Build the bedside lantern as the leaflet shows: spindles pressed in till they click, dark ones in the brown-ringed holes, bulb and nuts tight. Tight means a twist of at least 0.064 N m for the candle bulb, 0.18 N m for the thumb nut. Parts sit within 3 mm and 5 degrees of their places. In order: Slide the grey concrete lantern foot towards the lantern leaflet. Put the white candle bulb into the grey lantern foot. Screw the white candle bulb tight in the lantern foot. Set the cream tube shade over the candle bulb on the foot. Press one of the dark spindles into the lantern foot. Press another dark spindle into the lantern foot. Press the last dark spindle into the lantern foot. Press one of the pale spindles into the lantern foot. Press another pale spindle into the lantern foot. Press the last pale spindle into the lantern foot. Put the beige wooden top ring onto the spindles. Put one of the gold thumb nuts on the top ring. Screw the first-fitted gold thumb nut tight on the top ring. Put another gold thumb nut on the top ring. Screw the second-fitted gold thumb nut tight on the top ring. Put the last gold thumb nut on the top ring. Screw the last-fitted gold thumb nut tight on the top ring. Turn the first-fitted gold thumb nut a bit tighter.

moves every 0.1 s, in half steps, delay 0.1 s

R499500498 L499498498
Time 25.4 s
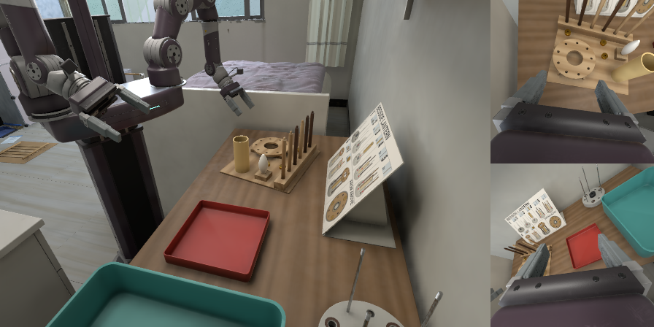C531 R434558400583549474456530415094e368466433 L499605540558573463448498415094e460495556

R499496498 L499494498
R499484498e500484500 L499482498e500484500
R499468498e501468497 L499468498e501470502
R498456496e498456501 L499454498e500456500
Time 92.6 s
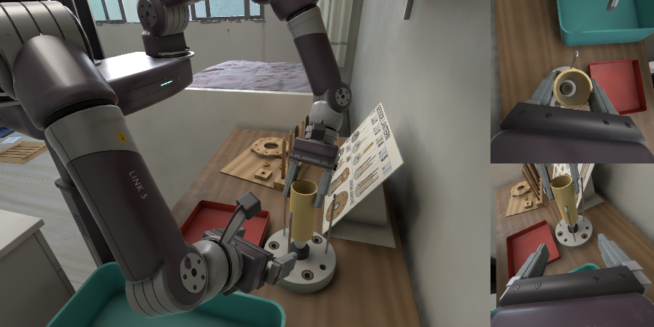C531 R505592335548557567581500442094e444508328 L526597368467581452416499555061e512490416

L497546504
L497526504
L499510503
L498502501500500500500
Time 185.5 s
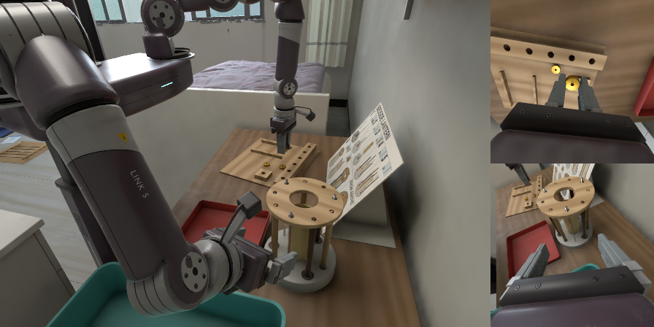C531 R505592335547557567581500442094e444508328 L530617466501600501444501417027e524490465

L492450404498516501500
L491452402500518500500
L491454402500518500500
L490454400498516501500
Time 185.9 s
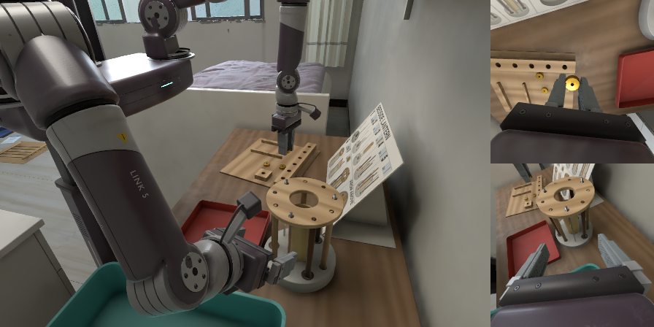C531 R505592335547557567581500442094e444508328 L529606445500600500434500425027e522480446

L489454401498516501500
L486456400498516501500
L488458400498514501500
L489458397498512501500
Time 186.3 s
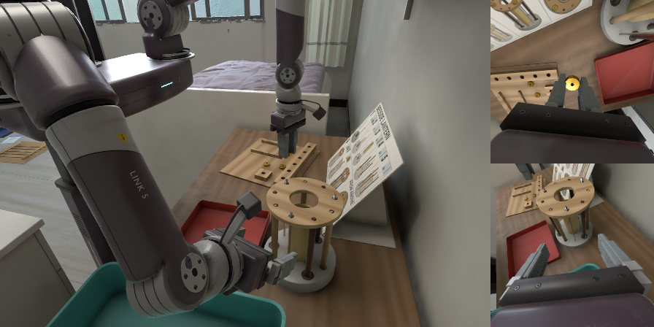C531 R505592335547557567581500442094e444508328 L526597425500600500426500433027e514471430

L487460398498512501500
L483464399498512501500
L483468404498510501500
L481474414
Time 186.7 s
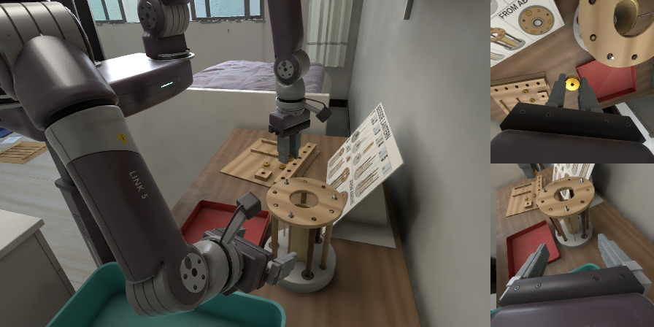C531 R505592335548557567581500442094e444508328 L524589403500600499420500440027e505466417

L484486428500504500500
L488494442500504500500
L493498466498504501500
hold
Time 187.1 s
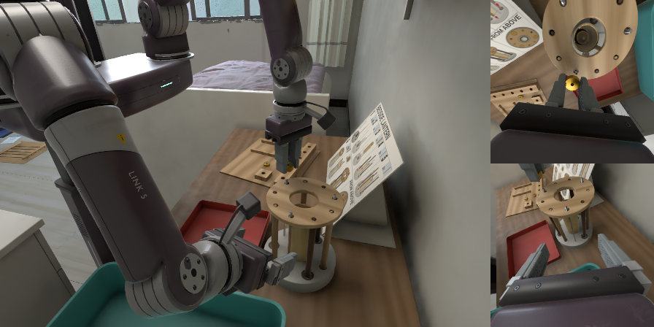C531 R505592335548557567581500442094e444508328 L521586387500600500418500443027e498466408

hold
hold
hold
hold
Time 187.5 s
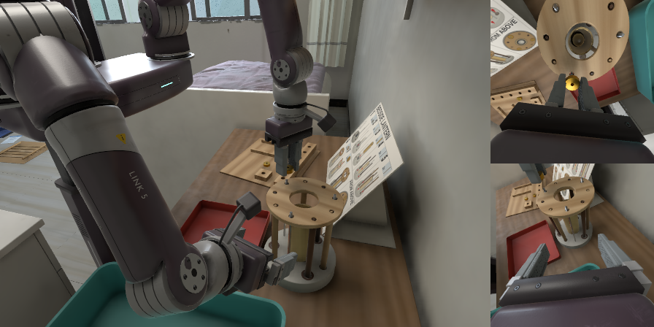C531 R505592335548557567581500442094e444508328 L520586386500600499417499444027e498466408

hold
L500498504
hold
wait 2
L499512503
